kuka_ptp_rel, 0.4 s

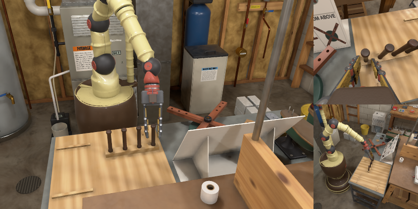R joints -6 -5 36 102 -41 25 67, 624 -18 74, 47 -24 -85, -45 -89 0, 36. Torso joints 38. Base. Camera 1447 -495 793, -73 44 -52, 51 86 1

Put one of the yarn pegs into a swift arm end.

PTP_REL {A1 0.87, A2 1.42, A3 -0.10, A4 -1.31, A5 0.24, A6 -0.65, A7 -0.85}
